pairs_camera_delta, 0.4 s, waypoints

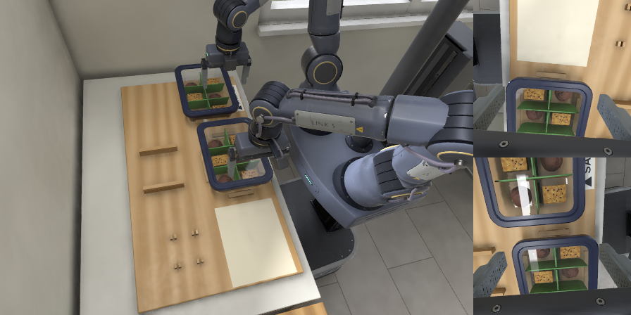R -36 -230 960, -10 57 82, 96 -15 22, 110. L 44 25 791, -10 57 82, -96 15 -22, 110. Base. Camera 877, 10 -57 -81

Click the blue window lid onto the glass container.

done
